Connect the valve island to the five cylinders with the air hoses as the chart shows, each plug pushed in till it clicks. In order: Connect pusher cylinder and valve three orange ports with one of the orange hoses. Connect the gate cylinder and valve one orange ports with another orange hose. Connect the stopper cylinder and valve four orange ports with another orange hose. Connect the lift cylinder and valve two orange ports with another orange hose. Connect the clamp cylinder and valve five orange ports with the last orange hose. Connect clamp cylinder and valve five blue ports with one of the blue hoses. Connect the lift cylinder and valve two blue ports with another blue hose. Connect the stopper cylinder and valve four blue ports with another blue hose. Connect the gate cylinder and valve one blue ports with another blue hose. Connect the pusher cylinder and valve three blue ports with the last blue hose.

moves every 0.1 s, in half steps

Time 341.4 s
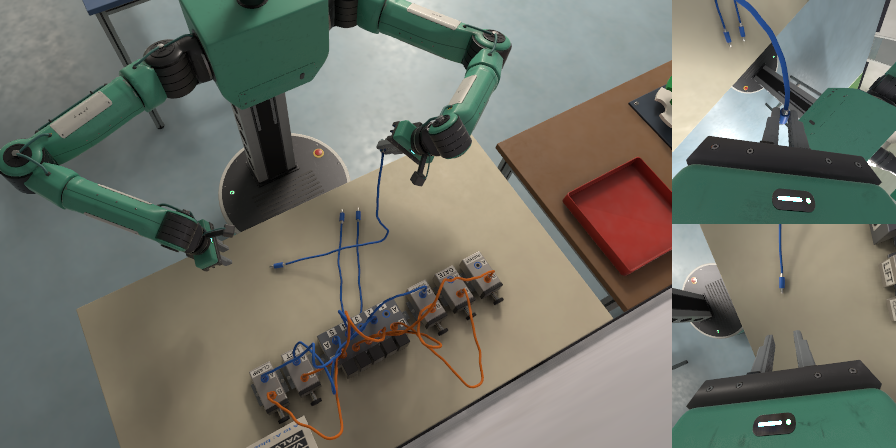C565 R432808369526596509528501404029e331745398 L528764421442573536428433520013e596751483

R592546525485508555500
R586548522482510563500e696468396
R578552521482510569500
R570554521484510569500
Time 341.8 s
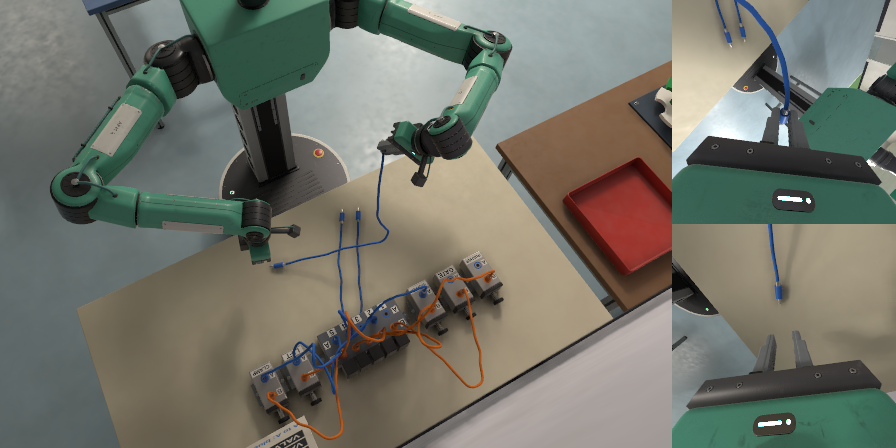C565 R450819373483598497521501402025e370739377 L528765421442573536428433520013e596751483

R558558519488508559500
R545560514492506547500
R527556511493504530500
R511548507497500514500
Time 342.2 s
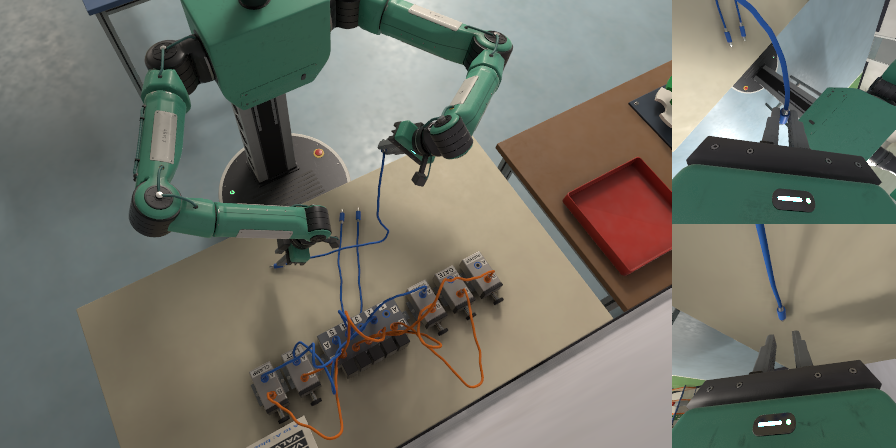C565 R461832376449586493515501401025e404745373 L529765421442573536428433520013e596751483

R502528502
hold
hold
hold
hold
